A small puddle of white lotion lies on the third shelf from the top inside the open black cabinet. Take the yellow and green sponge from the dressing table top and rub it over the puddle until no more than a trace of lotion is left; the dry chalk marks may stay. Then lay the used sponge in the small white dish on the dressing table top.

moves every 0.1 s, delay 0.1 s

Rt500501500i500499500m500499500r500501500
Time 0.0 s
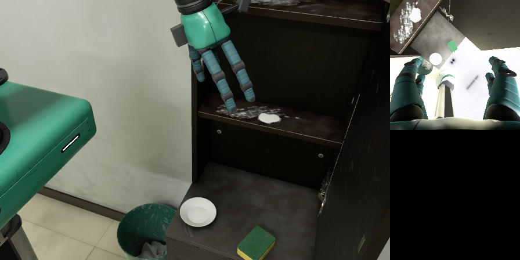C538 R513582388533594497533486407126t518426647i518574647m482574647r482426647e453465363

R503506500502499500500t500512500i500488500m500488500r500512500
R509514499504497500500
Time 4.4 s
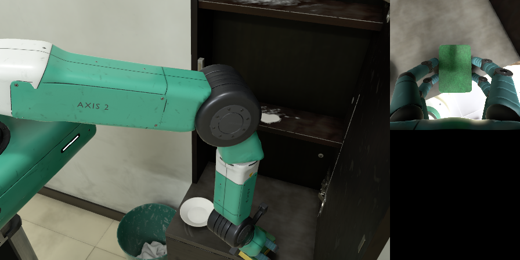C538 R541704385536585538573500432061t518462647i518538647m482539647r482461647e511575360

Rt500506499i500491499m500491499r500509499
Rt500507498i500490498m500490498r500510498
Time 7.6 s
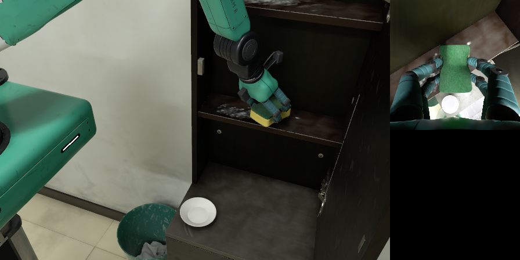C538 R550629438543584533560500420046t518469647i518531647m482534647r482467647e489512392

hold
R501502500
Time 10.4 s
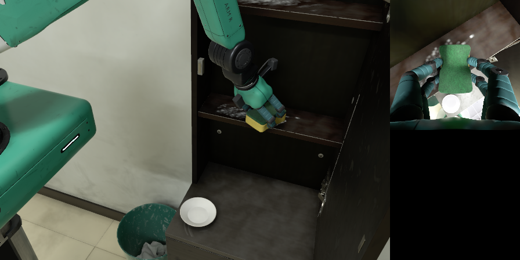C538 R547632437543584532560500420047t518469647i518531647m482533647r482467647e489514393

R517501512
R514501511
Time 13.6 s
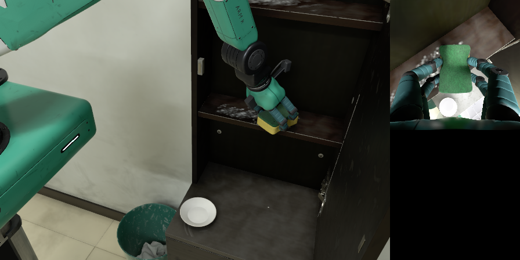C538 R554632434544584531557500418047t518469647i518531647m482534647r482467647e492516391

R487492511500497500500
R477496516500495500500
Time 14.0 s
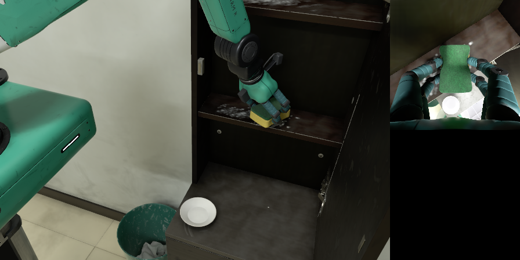C538 R548630439543584533561500421047t518469647i518531647m482534647r482467647e489513393

R484506506
R489505498
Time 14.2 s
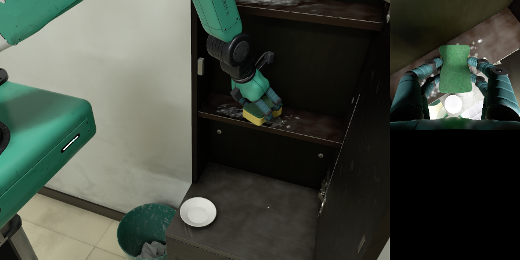C538 R544631442542584534563500422047t518469647i518531647m482534647r482467647e487513395

R495503497500499500500
R500502499
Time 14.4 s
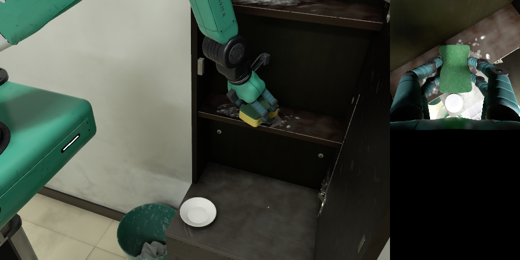C538 R543631441542584534563500422047t518469647i518531647m482534647r482467647e487513396

R506502504
R510502508
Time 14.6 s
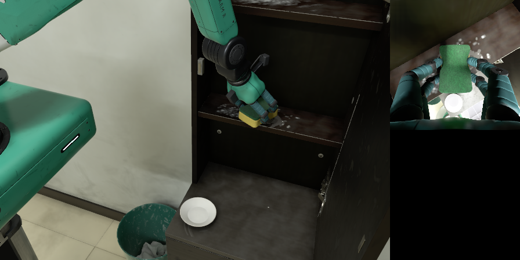C538 R543632441542584534563500423047t518469647i518531647m482534647r482467647e487513396

R510502508
R508501506
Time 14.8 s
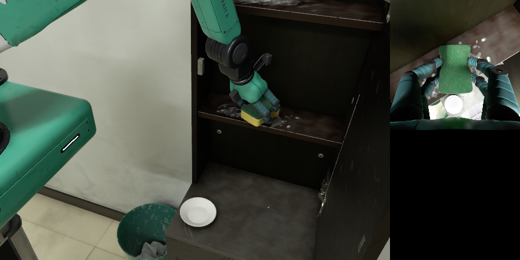C538 R545632443542584534563500423047t518469647i518531647m482534647r482467647e488515396

R503501501
R497501498
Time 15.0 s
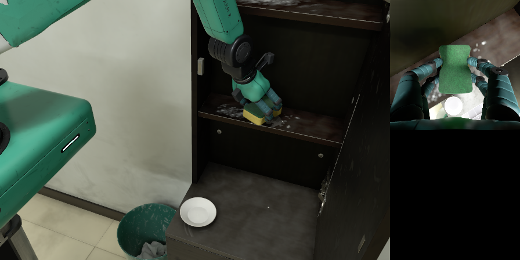C538 R546632444542584534563500423047t518469647i518531647m482534647r482467647e488516397

R491501493
R486501490
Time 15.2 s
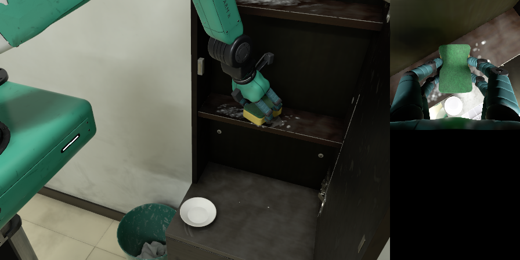C538 R545632443542584534563500423047t518469647i518531647m482534647r482467647e488515396

R488500491
hold
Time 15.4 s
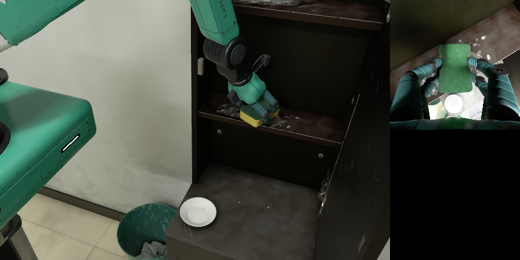C538 R543632442542584534563500423047t518469647i518531647m482534647r482467647e487514396

R503500502
R509500507
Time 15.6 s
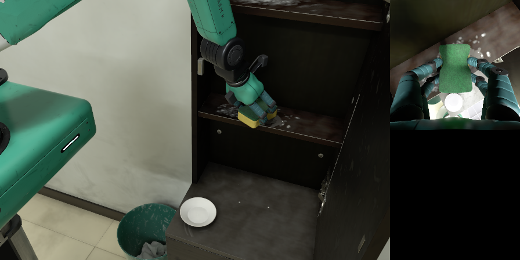C538 R542632441542584534563500423047t518469647i518531647m482534647r482467647e487513396

R509500506
hold
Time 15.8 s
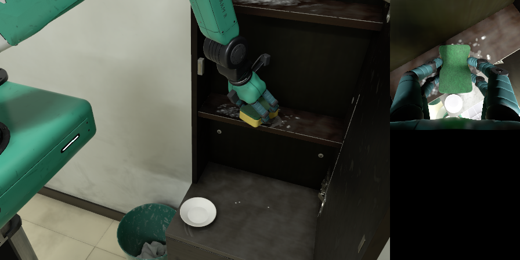C538 R544632442542584534563500423047t518469647i518531647m482534647r482467647e487514396

hold
hold
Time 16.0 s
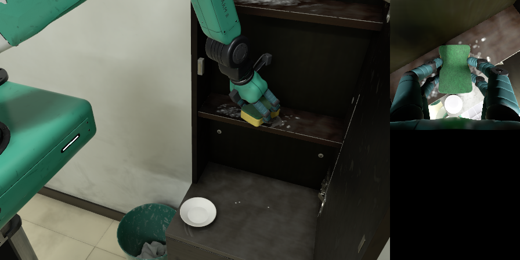C538 R544632442542584534563500423047t518469647i518531647m482534647r482467647e487514396

hold
hold
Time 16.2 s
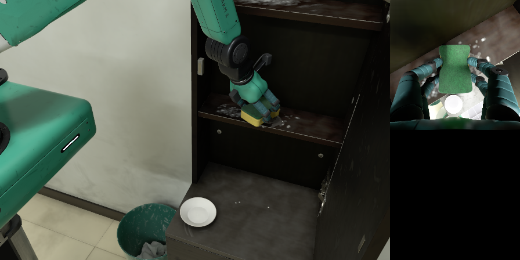C538 R544632442542584534563500423047t518469647i518531647m482534647r482467647e488514396

hold
hold
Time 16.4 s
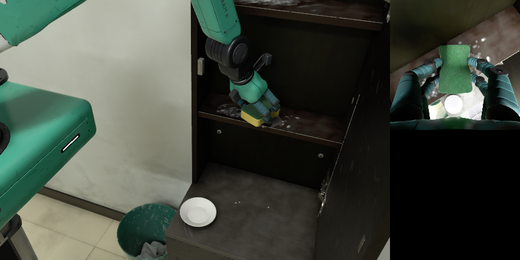C538 R544632442542584534563500423047t518469647i518531647m482534647r482467647e488514396

R499493499
R498485495500501500500
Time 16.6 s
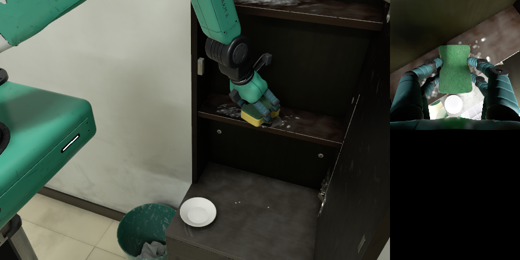C538 R544632442542584534563500423047t518469647i518531647m482534647r482467647e488514396

R493477485
R488477474501502499500
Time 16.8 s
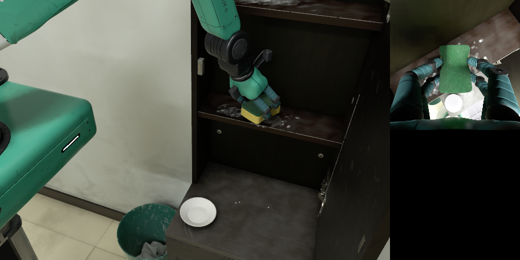C538 R544628441542584534563500422047t518469647i518531647m482534647r482467647e487512395

R482483465501503499500
R477492462501504499500
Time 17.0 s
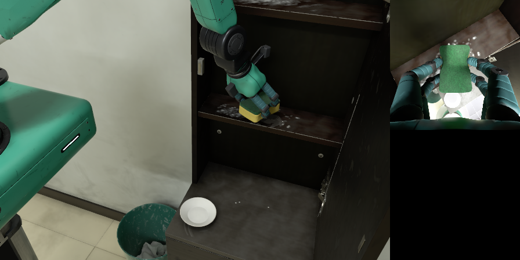C538 R541623435543583534562500421047t518469647i518531647m482534647r482467647e485506392

R477498463500504500500
R479499467499503501500
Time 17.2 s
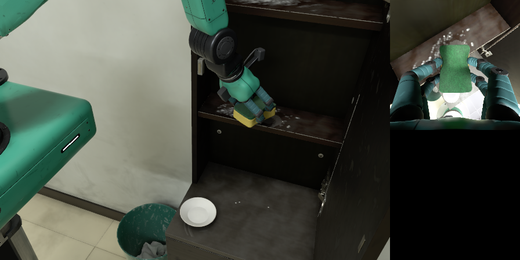C538 R536622427545583533559500420047t518469647i518531647m482534647r482467647e484501389

R485500476499502502500
R490501484
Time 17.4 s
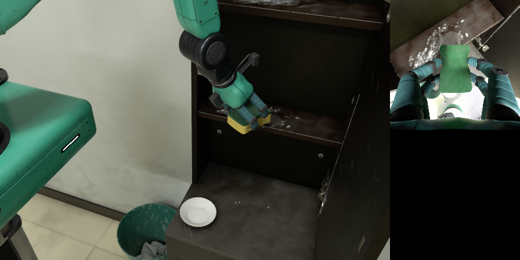C538 R532622421545584532558500418047t518469647i518531647m482534647r482467647e484498387

R495501492499501501500
hold
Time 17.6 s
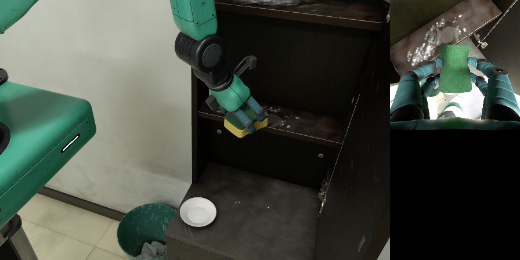C538 R530622418544584531557501418047t518469647i518531647m482534647r482467647e484497385

hold
hold
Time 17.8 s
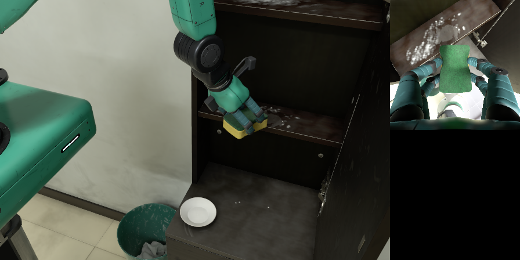C538 R530622418544584531557500418047t518469647i518531647m482534647r482467647e484497385

hold
R506500504500502499500
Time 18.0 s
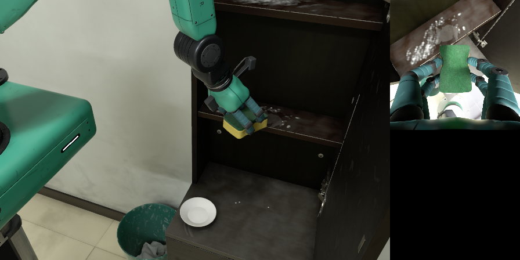C538 R530622418544584531557500418047t518469647i518531647m482534647r482467647e484497385

R513499510500504498500
R522500517499506498500
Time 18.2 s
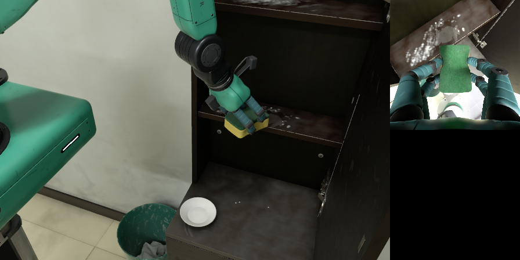C538 R531622419545584530555500417047t518469647i518531647m482534647r482467647e484497386

R528500521499508498500
R530500521500508499500
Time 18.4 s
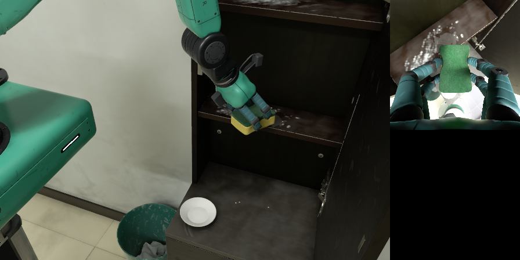C538 R536622422548584527552498414047t518469647i518531647m482534647r482467647e484499388

R529500520501507500500
R526504517501505501500
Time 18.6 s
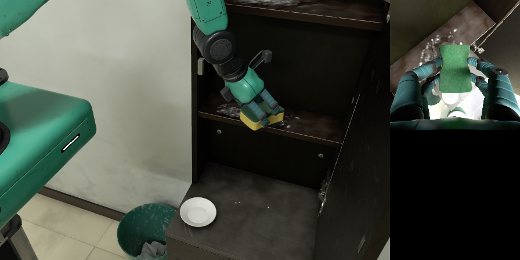C538 R543622426550583525547498412047t518469647i518531647m482534647r482467647e484502390

R521509514501504501500
R516515511500503501500
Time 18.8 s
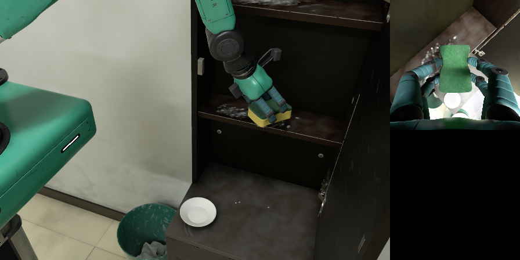C538 R548623430549584524544499410047t518469647i518531647m482534647r482467647e485505391

R510518509500502501500
R505518507
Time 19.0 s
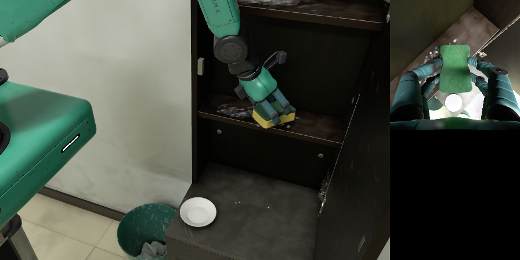C538 R550625431549584523542500409047t518469647i518531647m482534647r482467647e487509393

R502513504
R499507501
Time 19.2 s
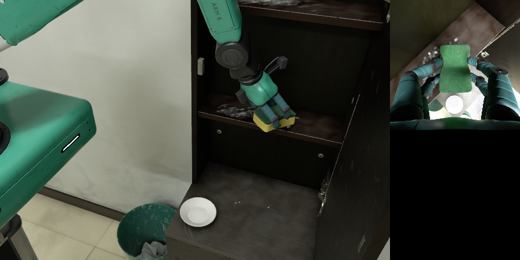C538 R551630433549584522542500409047t518469647i518531647m482534647r482467647e488513394

R496504499
R497502499
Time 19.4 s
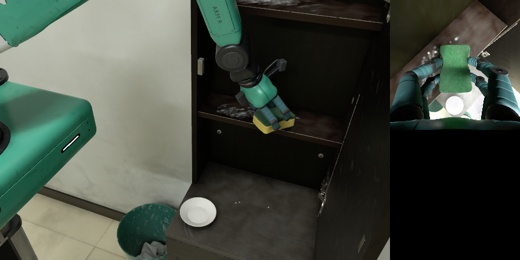C538 R551631433549584522542500409047t518469647i518531647m482534647r482467647e489514394

R499502500
R502502501
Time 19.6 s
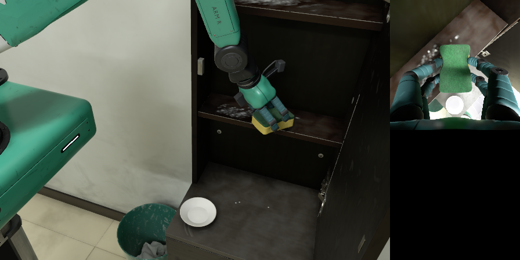C538 R550632433549584522542500409047t518469647i518531647m482534647r482467647e489514395

R504502502
R506502503
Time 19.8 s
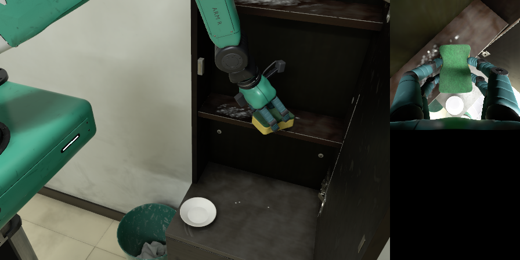C538 R551632433549584523542500409047t518469647i518531647m482534647r482467647e489515395

R507501503
R505501502
